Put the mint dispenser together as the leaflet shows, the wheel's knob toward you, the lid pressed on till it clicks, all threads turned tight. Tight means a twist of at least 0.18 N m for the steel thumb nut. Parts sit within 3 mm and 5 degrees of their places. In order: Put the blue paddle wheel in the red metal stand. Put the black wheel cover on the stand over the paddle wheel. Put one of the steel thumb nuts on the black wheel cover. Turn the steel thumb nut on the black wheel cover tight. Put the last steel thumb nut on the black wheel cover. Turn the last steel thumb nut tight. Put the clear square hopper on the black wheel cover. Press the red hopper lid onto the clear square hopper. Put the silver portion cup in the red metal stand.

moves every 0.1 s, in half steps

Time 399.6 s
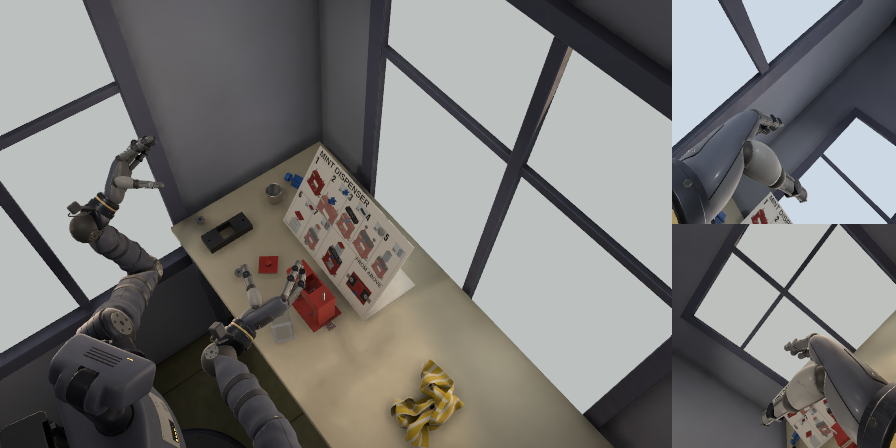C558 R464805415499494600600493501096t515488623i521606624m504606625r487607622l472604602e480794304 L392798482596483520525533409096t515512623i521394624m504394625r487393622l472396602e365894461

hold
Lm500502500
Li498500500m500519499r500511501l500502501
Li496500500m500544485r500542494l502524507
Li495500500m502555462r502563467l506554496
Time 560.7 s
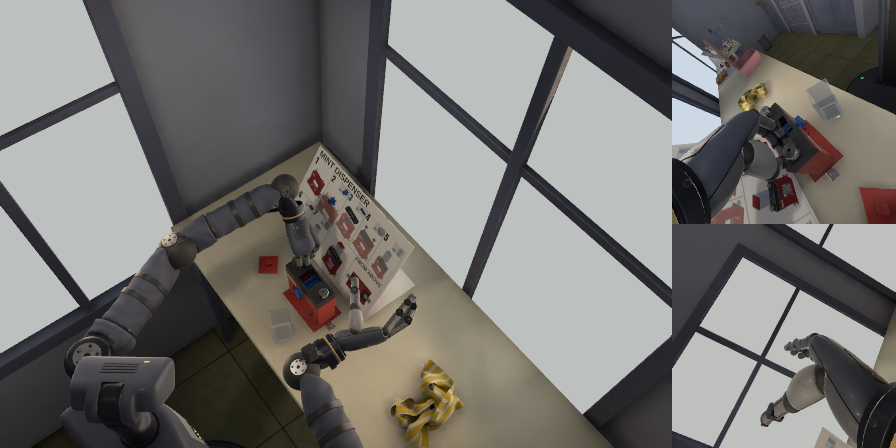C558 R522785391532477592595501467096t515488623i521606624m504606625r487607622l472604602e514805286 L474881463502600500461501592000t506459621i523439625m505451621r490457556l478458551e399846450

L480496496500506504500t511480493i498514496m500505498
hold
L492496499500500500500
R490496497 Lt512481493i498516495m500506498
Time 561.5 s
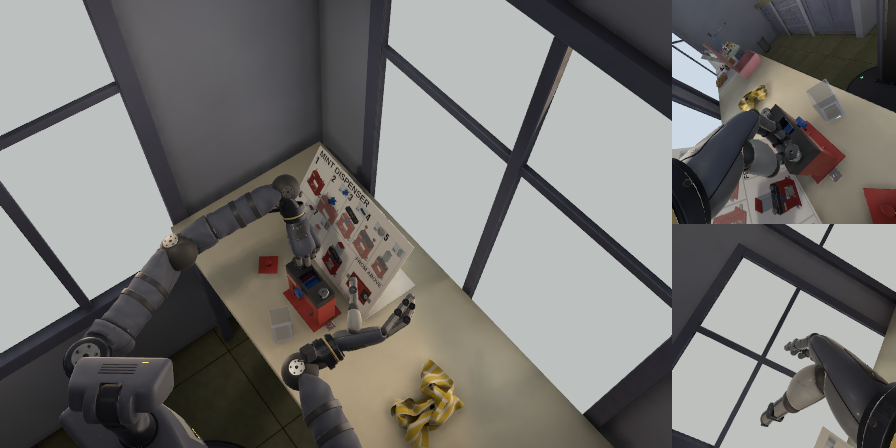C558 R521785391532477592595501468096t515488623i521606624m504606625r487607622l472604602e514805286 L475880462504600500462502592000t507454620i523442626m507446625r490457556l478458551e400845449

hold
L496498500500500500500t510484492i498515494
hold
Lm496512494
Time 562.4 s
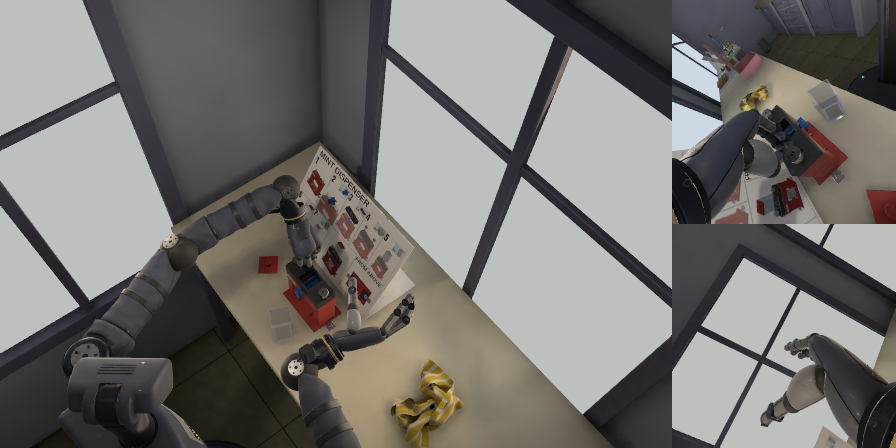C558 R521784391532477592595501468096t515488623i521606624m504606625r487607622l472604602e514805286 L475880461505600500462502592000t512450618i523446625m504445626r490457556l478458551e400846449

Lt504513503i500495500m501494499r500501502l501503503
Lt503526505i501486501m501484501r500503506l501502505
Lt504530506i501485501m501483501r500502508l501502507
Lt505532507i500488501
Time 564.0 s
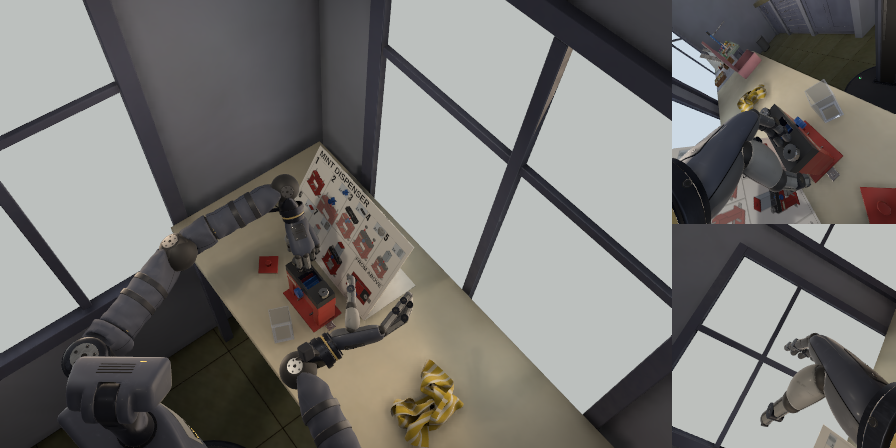C558 R520784392531477592595501468096t515488623i521606624m504606625r487607622l472604602e514805286 L474880462502600500461501592055t526499624i524430626m506429626r490460566l479461560e400845449

R502498496 L511490483t492483501
L522482478500502504500t489477501
R505500492 L517476487500502502500t492482499
L502474500t496489499
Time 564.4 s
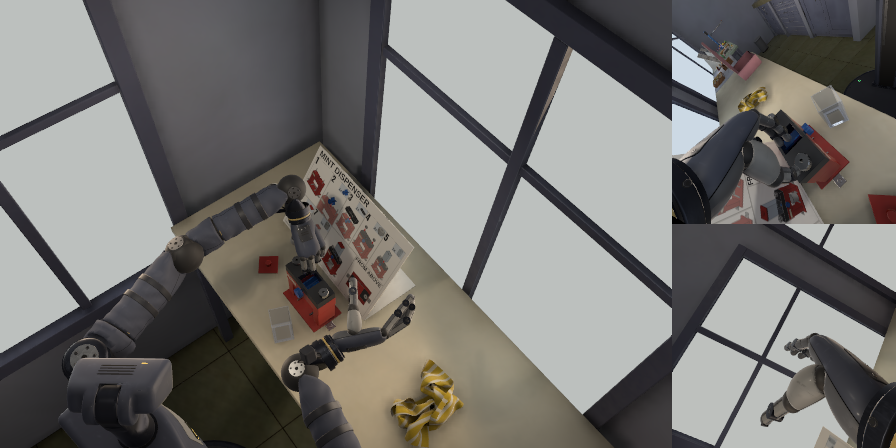C558 R521784390532477592595501468096t515488623i521606624m504606625r487607622l472604602e514805286 L477877459500600500462500593039t516484625i524430626m506429626r490460566l479461560e405843446

R494500504 L492480505t499491499
L492490505t500497500
R498500502
L498500500t500501500
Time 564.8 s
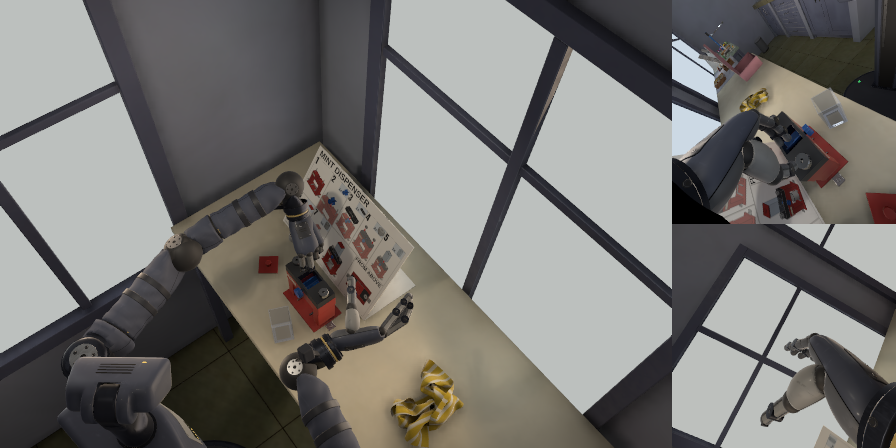C558 R520784391532477592595501468096t515488623i521606624m504606625r487607622l472604602e514805286 L476874460500600500462500593032t515476625i524430626m506429626r490460566l479461560e404841446

hold
L498502500500498500500t500502500i500499500m500499500
L492500505500486500500t500504500i500496500m500496500
L483500509500470500500
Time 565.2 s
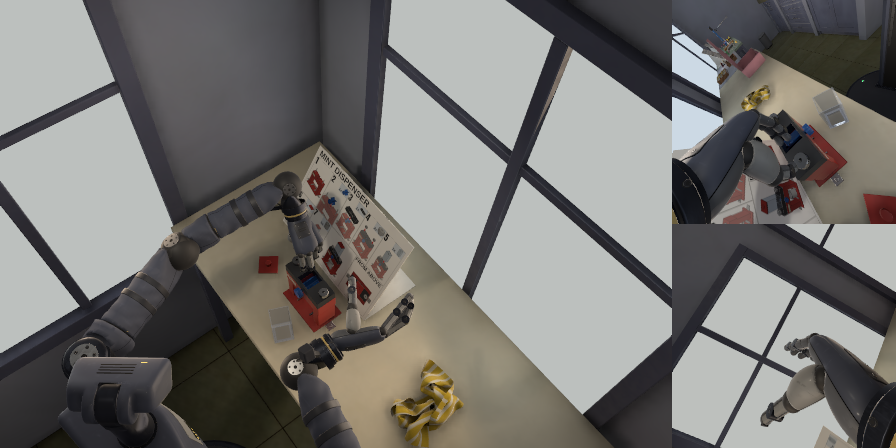C558 R521784391532477592595501468096t515488623i521606624m504606625r487607622l472604602e514805286 L475874460500600500455500590037t515479625i524427626m506427626r490460566l479461560e402842448

L479502512500462500500
L481504512500462500500e436512527
L487510507500462500500e440510523
L494516502500462500500t500499500i500501500m500501500
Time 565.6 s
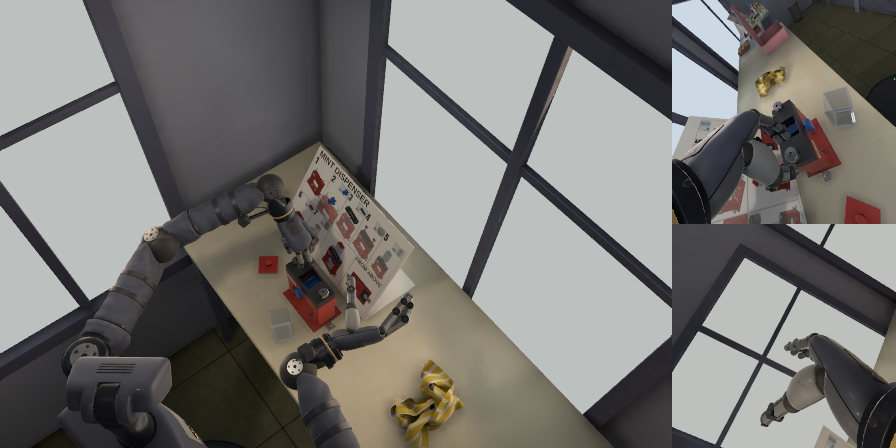C558 R520784391532477592595501468096t515488623i521606624m504606625r487607622l472604602e514805286 L471876462500600500431499573040t515480625i524426626m506426626r490460566l479461560e388845454

L500520500500462500500
L500518500500462498500t500498500i500503500m500503500
L498516500500462498500t501495499m500502499
L498512500500462500500t500499500
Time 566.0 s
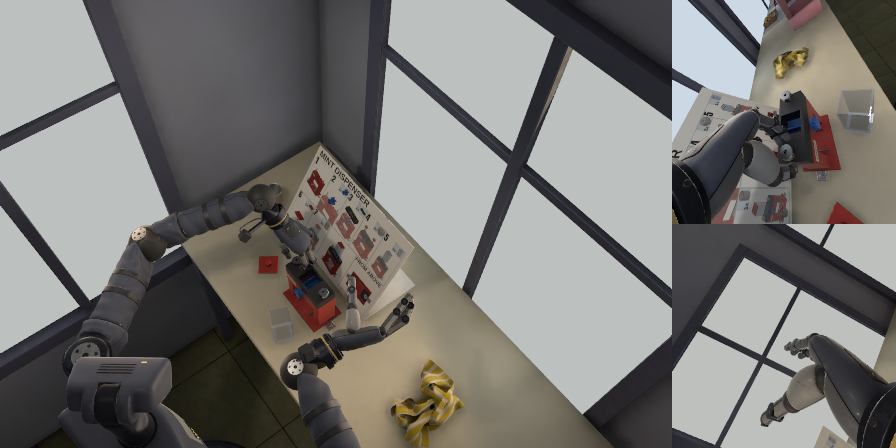C558 R520784391532477592595501468096t515488623i521606624m504606625r487607622l472604602e514805286 L471880462500600500413500550034t515477624i524429626m506428625r490460566l479461560e379848457

L500506500498474500500
Lt500501500
hold
Lt500497500i500504500m500502501
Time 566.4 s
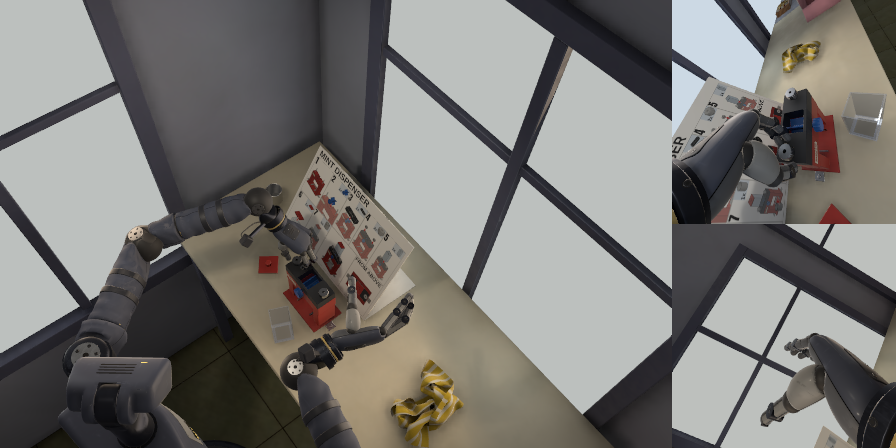C558 R520784391532477592595501468096t515488623i521606624m504606625r487607622l472604602e514805286 L472880462500600499410500543034t515478624i524429626m506428625r490460566l479461560e377849457

Lt500489500i500512500m500510501
Lt500488500i500513500m500511500
Lt500489500i500507500m500512500
Lt500498499i499503499m500502499
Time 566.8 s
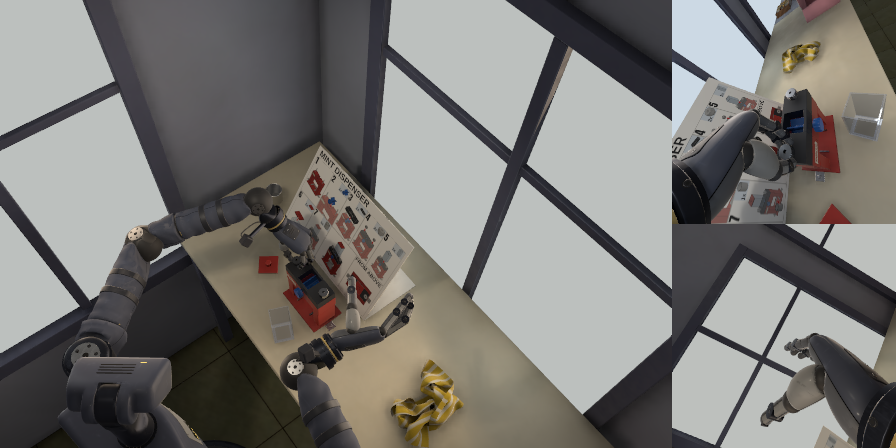C558 R520784391532477592595501468096t515488623i521606624m504606625r487607622l472604602e514805286 L472880462500600499410500543019t515471626i525438627m506436627r490460566l479461560e377849457

Lt502487495i498508497m500506496r500500498l500499498
L498502500t503477491i498512495m499510494r500500497l501500497
Lt503473490i498514495m499513494l501499497
Lt503473490i497515495r500500497l501499497
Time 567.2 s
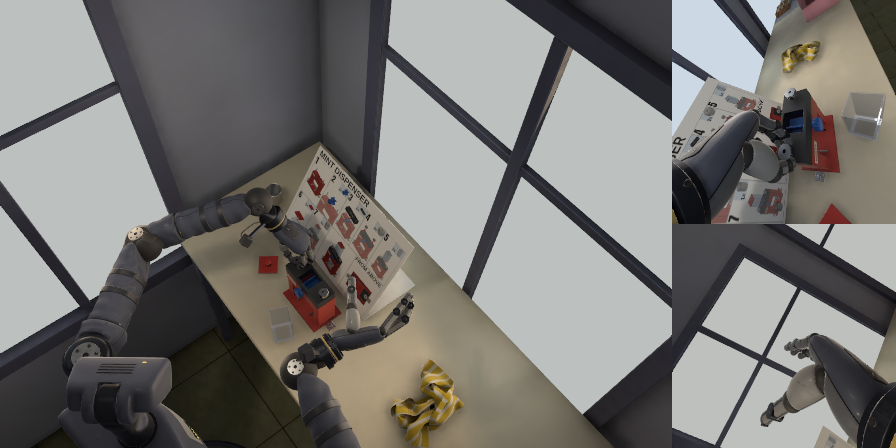C558 R520784391532477592595501468096t515488623i521606624m504606625r487607622l472604602e514805286 L472880462500600499410500543017t515469624i525439626m506436625r490460563l479461557e377849457

L500500500502506500500m500513495r500500497
L500500500502514500500l500500498
L500500500500522500500r500500497l500500498
L500500500500528500500
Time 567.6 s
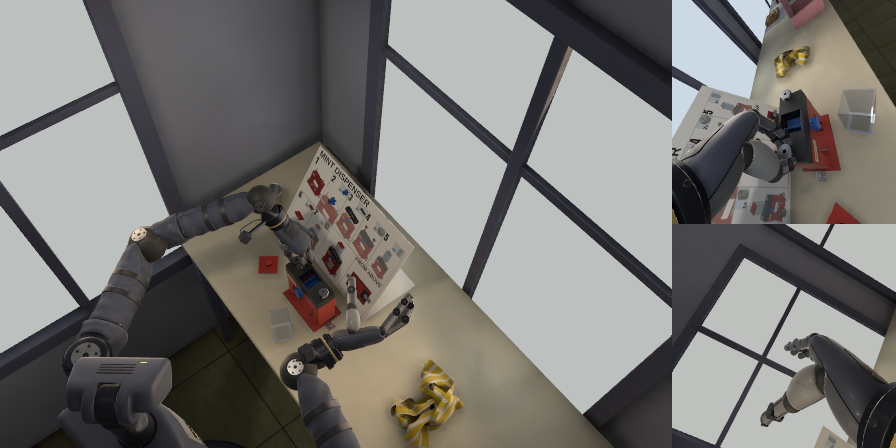C558 R520784391532477592595501468096t515488623i521606624m504606625r487607622l472604602e514805286 L472880462500600500416500554017t516469624i524438626m506437625r490460560l479460554e379849457

L498500500500532500500r500499497l500499498e526494494
L498500500500532500500
L498500498500532502500
L498500498500532502500t499474490i498516494r500499499l500499498
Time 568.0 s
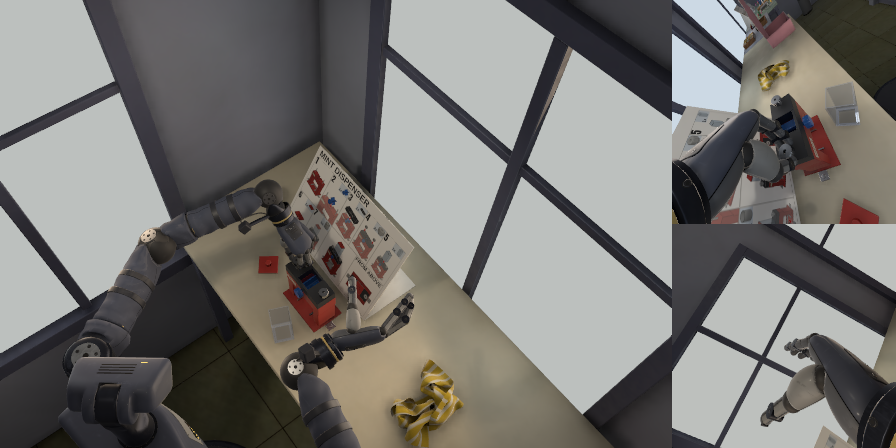C558 R520784391532477592595501468096t515488623i521606624m504606625r487607622l472604602e514805286 L472880463500600500431500572017t518469624i524438626m506438625r490459557l478459552e385848455

L498500498500522500500
hold
L498500498500502500500m500511495r499499499
hold
hold
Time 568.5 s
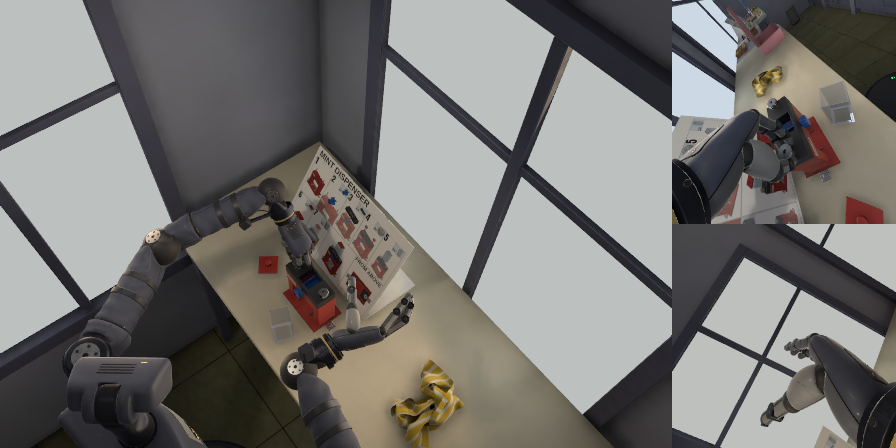C558 R520784391532477592595501468096t515488623i521606624m504606625r487607622l472604602e514805286 L472880463500600500436500577016t517470624i525439626m506438625r490458556l478458551e388848454

L498500498500506500500
L498500498500514500500
L498500498500520500500t497474489
L498500498500522502500
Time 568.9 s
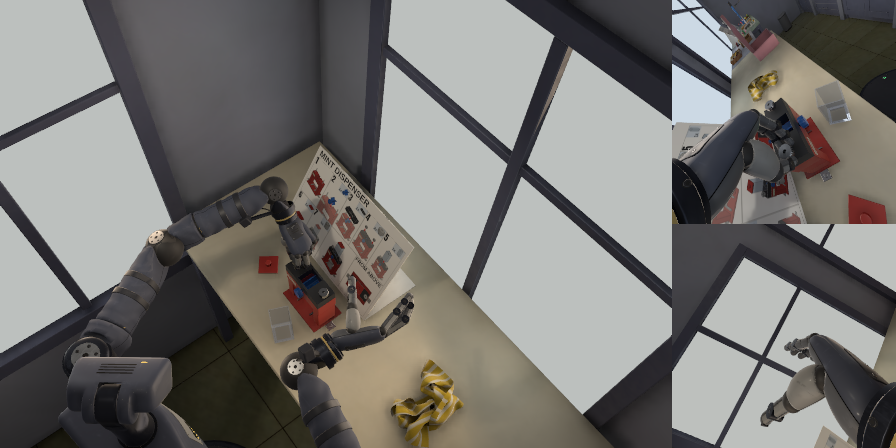C558 R520784391532477592595501468096t515488623i521606624m504606625r487607622l472604602e514805286 L472880463500600500441501581016t518469624i525439626m506438625r489458556l478458551e391848453

L498498498500524502500
L500498498500524500500
L498498498500524500500
L498498498502524500500
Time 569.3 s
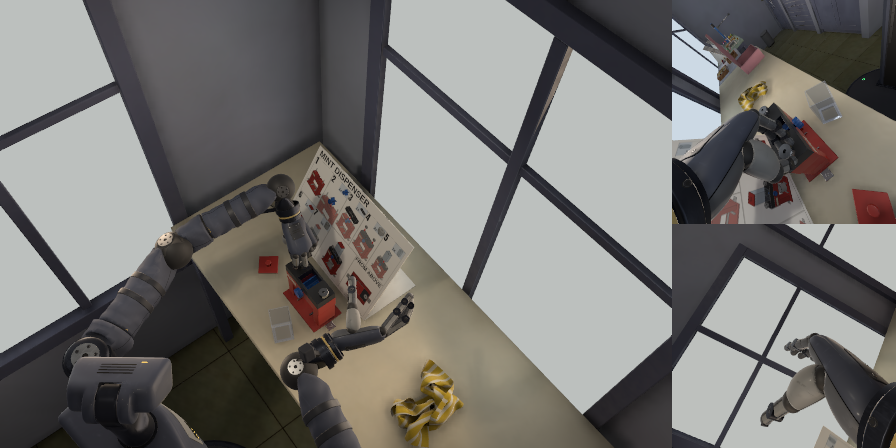C558 R520784391532477592595501468096t515488623i521606624m504606625r487607622l472604602e514805286 L472880463500600499456501590016t518469624i525439626m506438625r489458556l478458551e398846450

L498500498502522500500t496475490
L498500498500520500500
L498498498500514502500
Lt494475490i497512495
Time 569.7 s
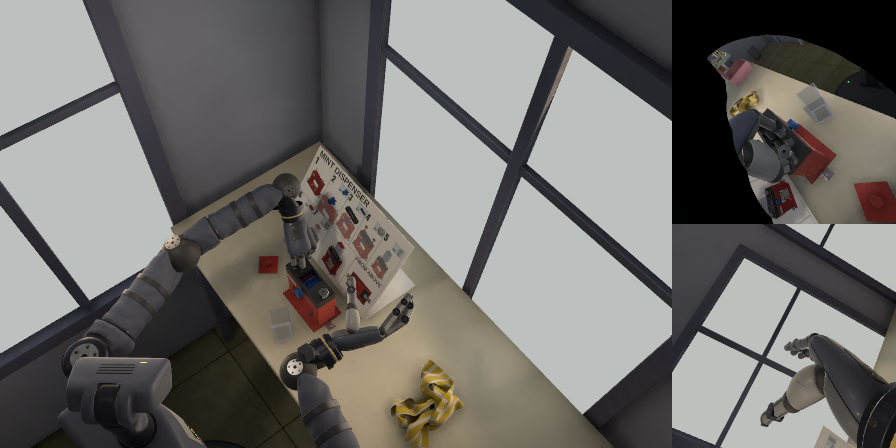C558 R520784391532477592595501468096t515488623i521606624m504606625r487607622l472604602e514805286 L471880462500600500471500596015t518469624i525441625m506437625r489458556l478458551e403845448

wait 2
Lt496479493i497510497m500511496
Lt497491498i499504499m500505499
Lt500501500i501500500m500499500
L502500500t500502500i501499500m500498500
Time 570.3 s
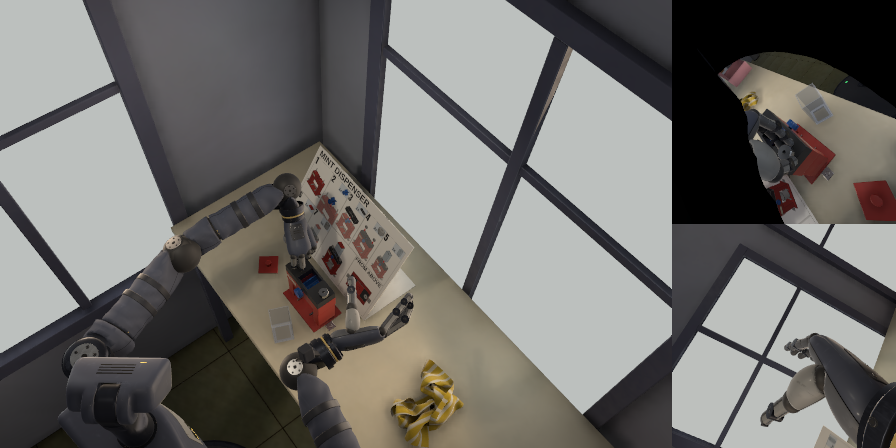C558 R520784391532477592595501468096t515488623i521606624m504606625r487607622l472604602e514805286 L471880462500600500471500596017t518470624i525440626m506436626r489458556l478458551e403845447

Lt500503499i500497499m500497499
Lt499503500i499496500m500496500
Lt498507500i500489500m500494500r500500503l500501503
Lt497505500i499491500r500501504
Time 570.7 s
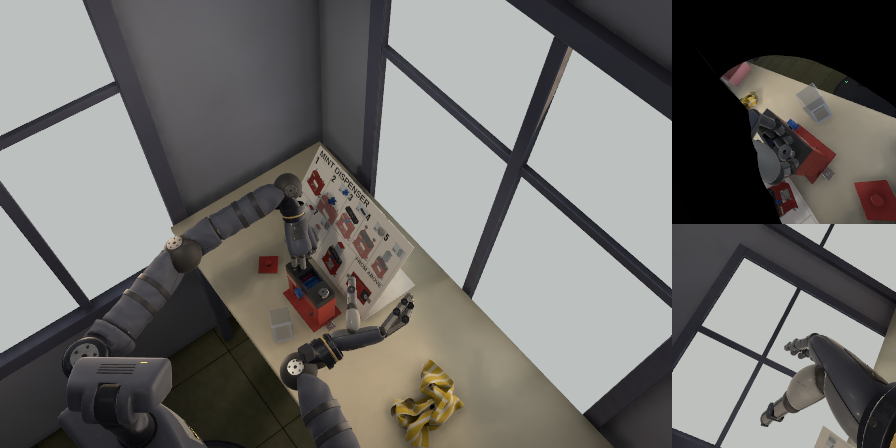C558 R520784391532477592595501468096t515488623i521606624m504606625r487607622l472604602e514805286 L472880462500600500471500596027t518475624i525434625m506431626r490458557l478458551e403845447

Lr501503504l501502506
Lt498501500i499499500r500501505l501501503
Lr500501505l501502503
Lr500500504l501501503
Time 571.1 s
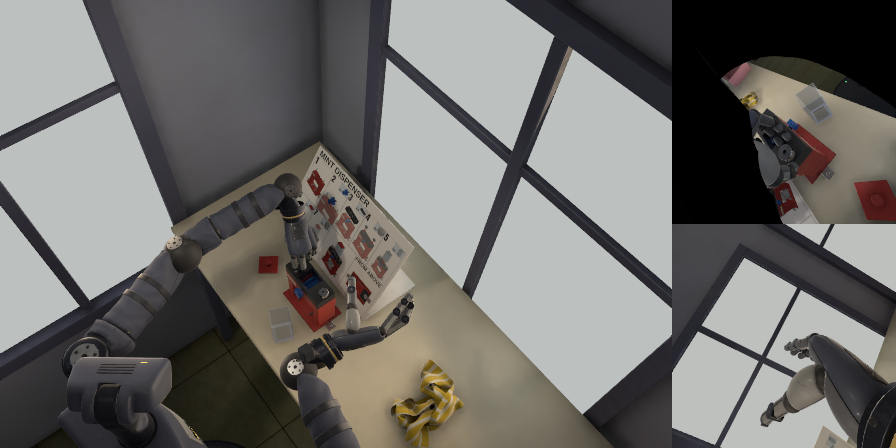C558 R520784391532477592595501468096t515488623i521606624m504606625r487607622l472604602e514805286 L472880462500600500471500596035t515478624i524429625m506429626r490460563l479461556e403845447

hold
Lr500500502
Lr500500501l500500501
L500500500500498500500
L500500500500470500500e454510526
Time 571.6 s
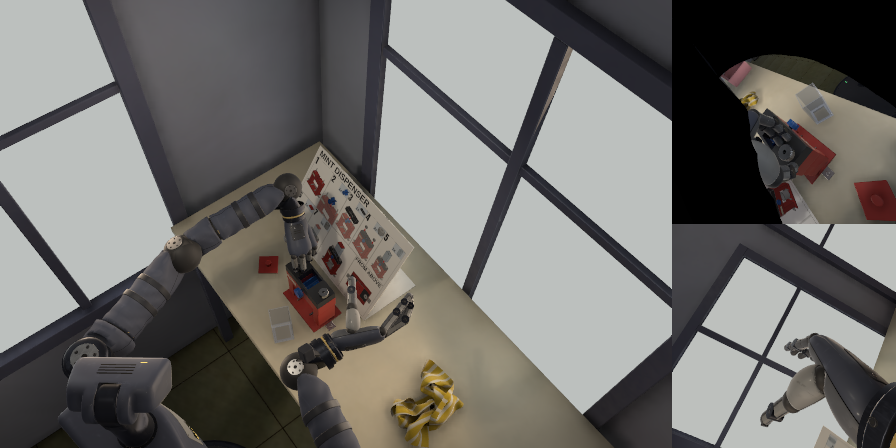C558 R520784391532477592595501468096t515488623i521606624m504606625r487607622l472604602e514805286 L472880462500600500471500596035t515478624i524429625m506429626r490460566l479461559e403845447

L498500500500432500500
L496500502500406500500
L496500502500394498500e387512539
L498498498500396498500
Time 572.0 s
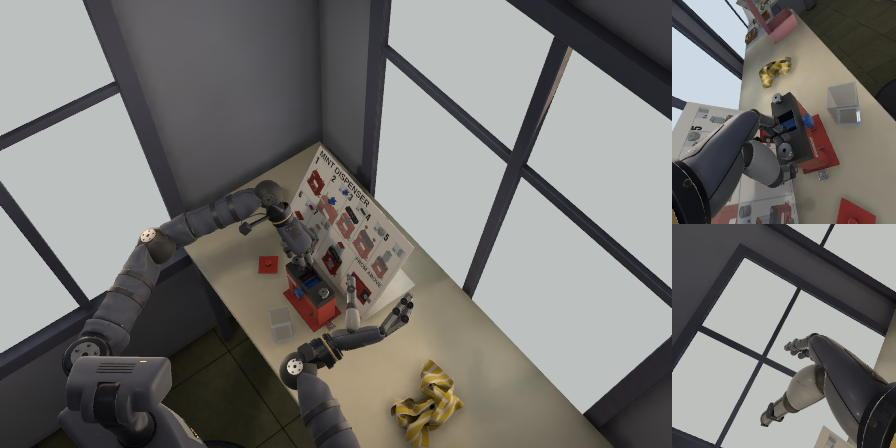C558 R520784391532477592595501468096t515488623i521606624m504606625r487607622l472604602e514805286 L471881463499600501420499560035t515478624i524429625m506429626r490460566l479461559e382848456

L500498496500402498500
L502498496500432498500t500496500i500505500m500505500
L500498498500478498500
L500500502500506498500t500496500i500505500m500505500
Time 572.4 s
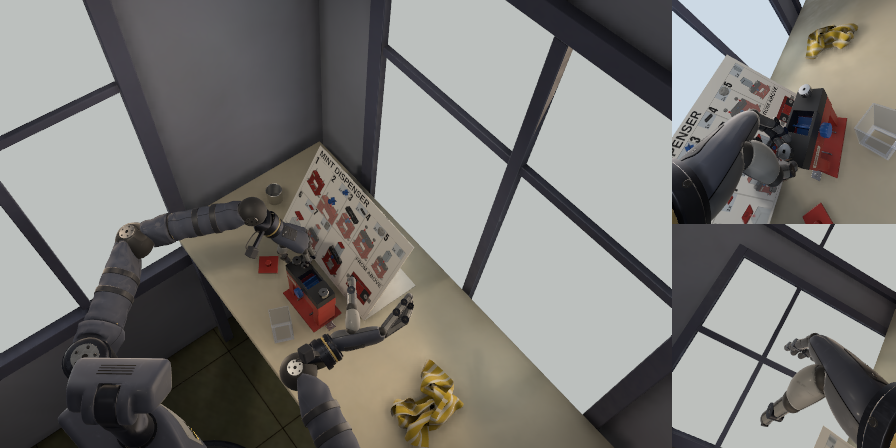C558 R520784391532477592595501468096t515488623i521606624m504606625r487607622l472604602e514805286 L472880462500600500401500516028t515475624i524432625m506432626r490460566l479461559e371847458

L500502502t500496500i500503500m500503500
hold
Lt500495499i499503499m500504498r500500499
Lt501487496i499507498m500507497r500500497l500499498
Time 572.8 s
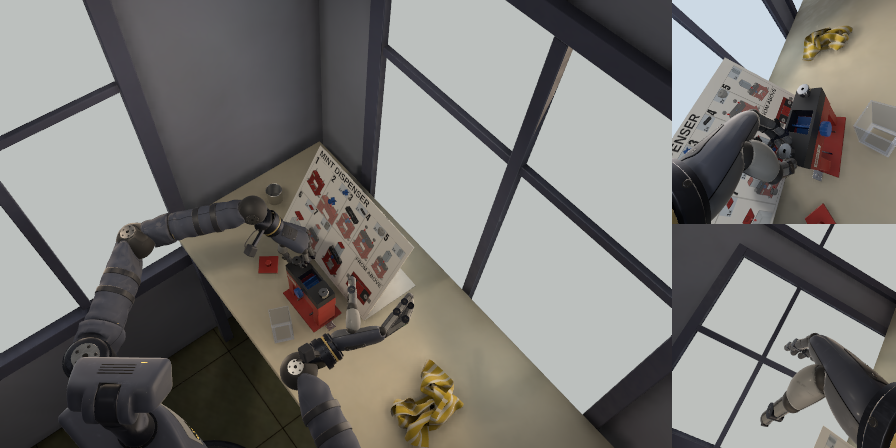C558 R520784391532477592595501468096t515488623i521606624m504606625r487607622l472604602e514805286 L472880462500600500402500520023t515472624i524435625m506435626r490460566l479461559e372847458

Lt502476491i498512496m500513494l501500497
Lt503472488i498515495m499515493r500500497l501499497
Lt502476491i498512496m499513494r500500497l501499497
Lt501482494i498510497m499512496r500500497
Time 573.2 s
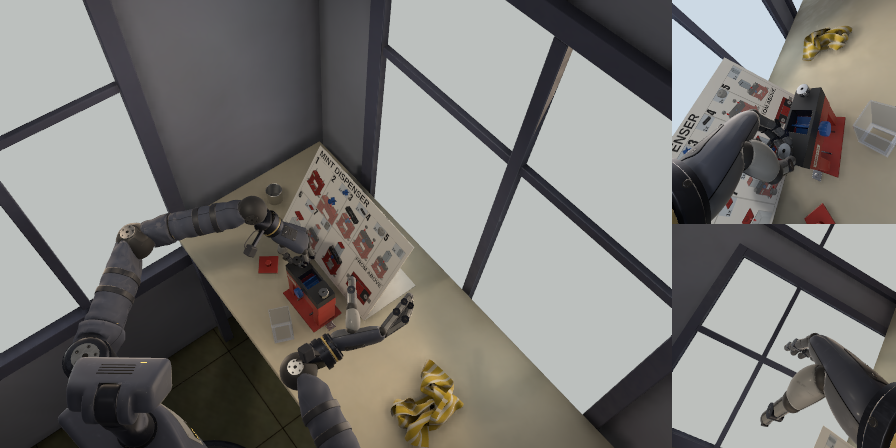C558 R520784391532477592595501468096t515488623i521606624m504606625r487607622l472604602e514805286 L471880462500600500402500520017t516469623i524437625m506436625r490460561l479460555e372848458

Lr500500497l500500498
Lt501481494r500500497l500500498
Ll500500498
hold
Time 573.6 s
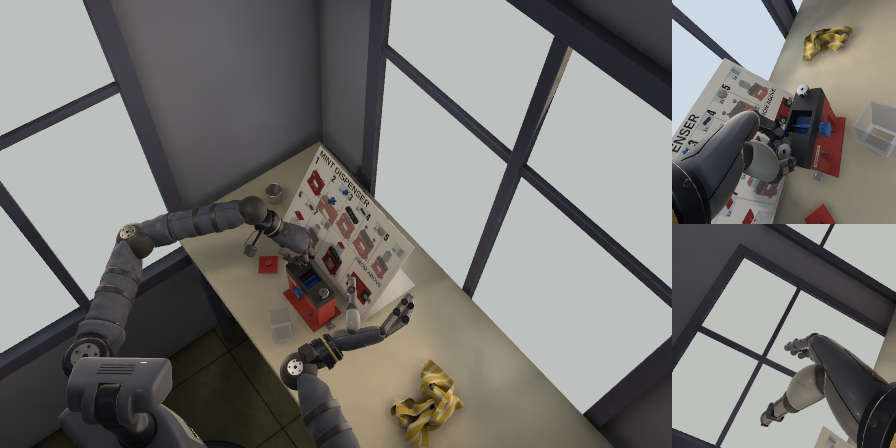C558 R520784391532477592595501468096t515488623i521606624m504606625r487607622l472604602e514805286 L472880462500600500402500520018t516469624i523437625m505436625r490460558l479460553e372847458

L500498502500506500500r500499498l500499498
L500500502500514500500
L500500500500524500500t500479492i499511497m500512495
L500500500500530500500t500475490i498512496m500513494r499499499l500499499
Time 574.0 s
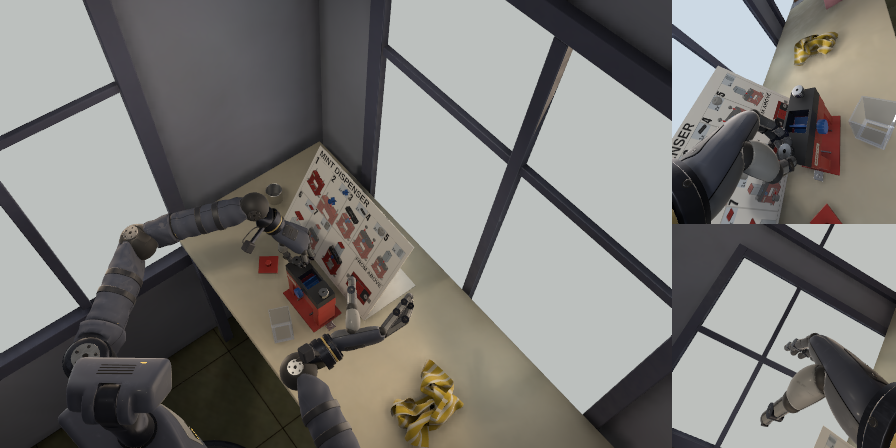C558 R520784391532477592595501468096t515488623i521606624m504606625r487607622l472604602e514805286 L472880462500600500404500530018t516469624i523437625m505437625r490459557l478459551e373848458

L500500500500534500500t500477491e522498496
L500500498500534500500t499479492i498511496m500511495r500498499
L500498498500530500500t498478492i499513496m500512495
L500500500500498500500t497474490i499515495m500512495
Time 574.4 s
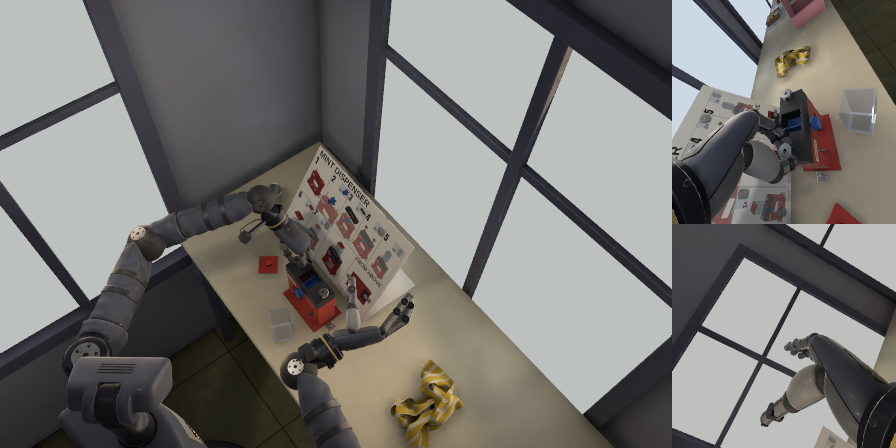C558 R520784391532477592595501468096t515488623i521606624m504606625r487607622l472604602e514805286 L472880463500600500414500551016t519469624i524437625m505439624r490457556l478458550e378848457

hold
Lt496474489
Li497514495m501512494
hold
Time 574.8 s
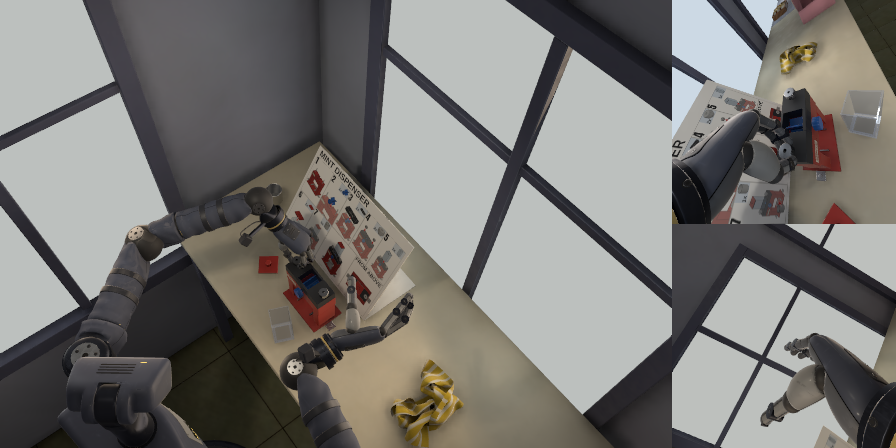C558 R520784391532477592595501468096t515488623i521606624m504606625r487607622l472604602e514805286 L472880463501600500411500546016t518469623i524437625m506438625r490457556l478458550e377848457

Lt497472488i497515494m500513493
L500498498500508500500m500513494
L500498496500518502500t496472488
L500498496500526502500
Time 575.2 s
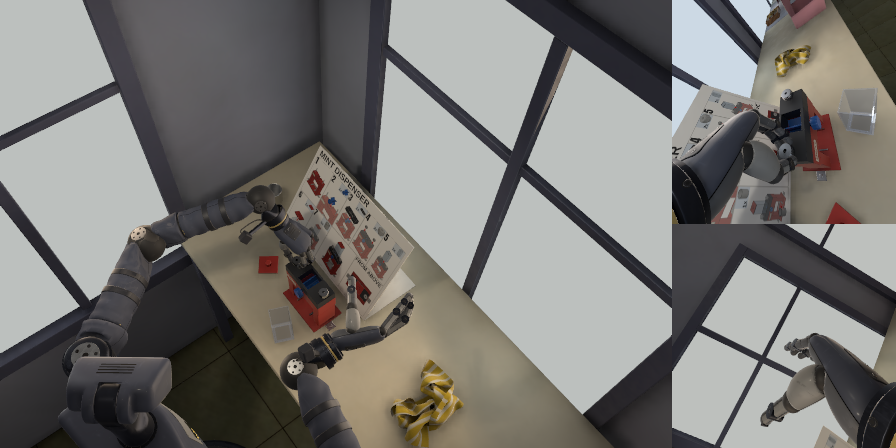C558 R520784391532477592595501468096t515488623i521606624m504606625r487607622l472604602e514805286 L472880463500600500415500553016t518469623i524437625m506438625r490457556l478458550e379848457

L500498496500530500500
L498498496500534500500
L498498496500534500500
L498498494500528500500
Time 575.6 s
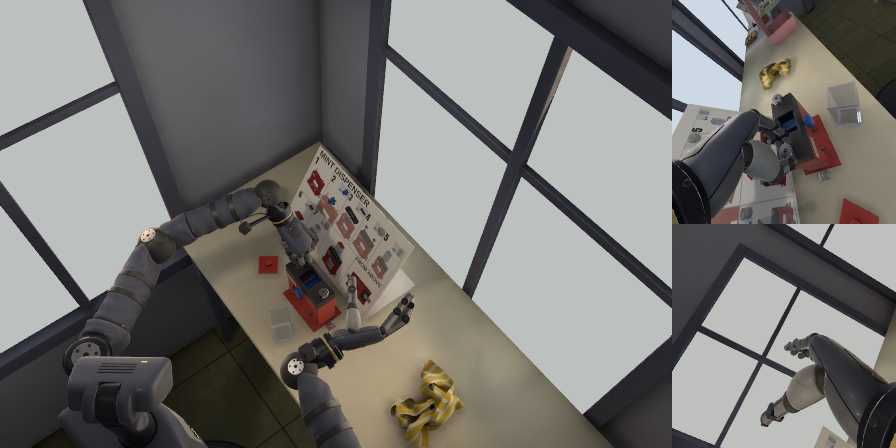C558 R521784391532477592595501468096t515488623i521606624m504606625r487607622l472604602e514805286 L472880463500600500429500571016t519469623i524437625m506439624r490457556l478458550e385848455

L498498498500492500500t494472488
hold
hold
hold
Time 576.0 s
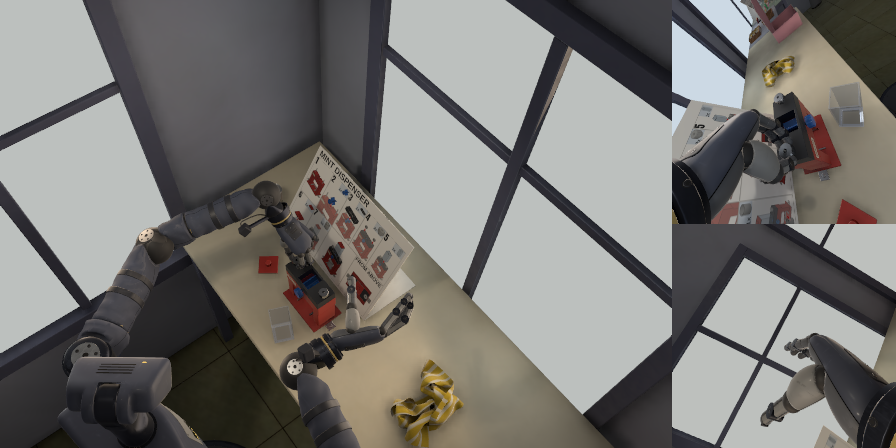C558 R520784391532477592595501468096t515488623i521606624m504606625r487607622l472604602e514805286 L472880463500600500425500566016t518469623i524437625m506438625r490457556l478458550e384849456

hold
Lt496482494i499509497m500508497
Lt499497499i500502499m500501499
Lt500501500i500499500m500499500
Lt500502500i500498500m500498500
Lt499503500i500497500m500497500
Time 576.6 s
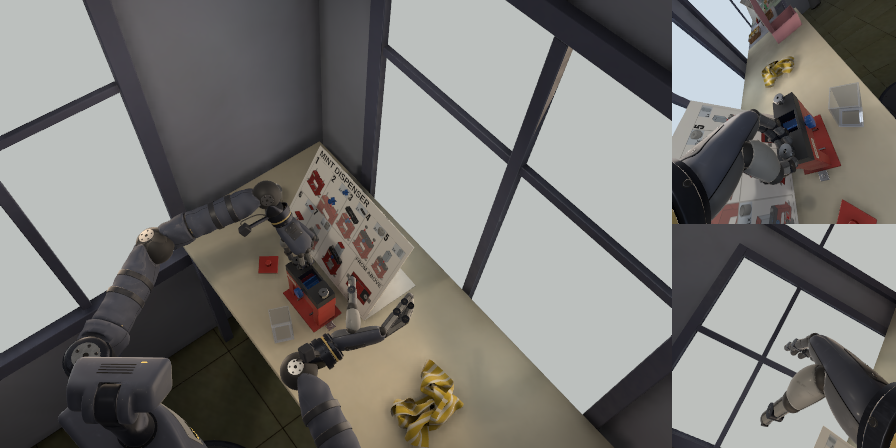C558 R520784391532477592595501468096t515488623i521606624m504606625r487607622l472604602e514805286 L472880463500600500425500566022t518472624i524435625m506436625r490457556l478458550e384849456

Lt499506500i500494500m500493500r500501502l500501501
L500500500t498506500m500492500l501503503
Lt498504500i499496500m500495500r500501505l500501504
Lr500501504l500501503
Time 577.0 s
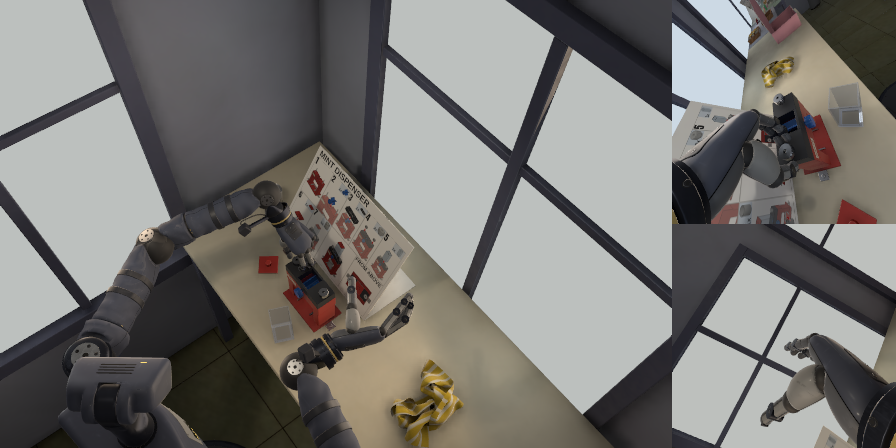C558 R520784391532477592595501468096t515488623i521606624m504606625r487607622l472604602e514805286 L472880463500600500425500566034t516477624i524429625m506428625r490459559l478460554e384849456

Lr500503504l500500506
Lt499500500r500501505
hold
Lr500499503
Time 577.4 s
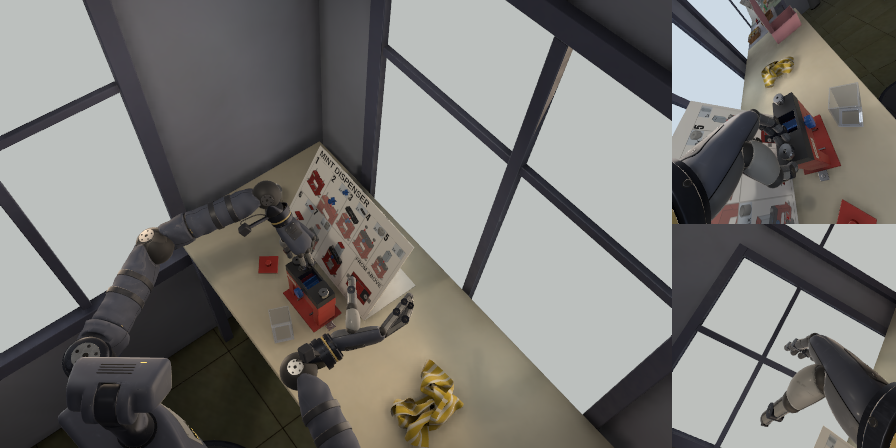C558 R520784391532477592595501468096t515488623i521606624m504606625r487607622l472604602e514805286 L472880463500600500425500566034t515478624i523429625m506428625r491460565l478460559e384849456

hold
hold
L500476500
L498452498500496500500t500503500i500497500m500497500
L493450485494486499500
